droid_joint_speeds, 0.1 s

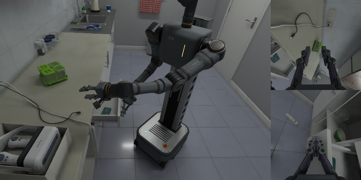R joints -30 3 99 48 -22 81, 416 -170 647, 77 27 -57, 62 -53 58, 0. L joints 57 -17 50 47 -70 40, 707 -136 1033, 31 -86 -40, 30 -31 90, 36. Torso joints 670. Camera 1022 441 1537, -61 -51 -60, -67 74 6

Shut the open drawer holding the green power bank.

[0.35, 0.09, -0.28, -0.89, 0.25, 1.15, 1.00, 0.03, 0.00, -0.06, 0.01, 0.02, -0.02, 0.66, 0.000]
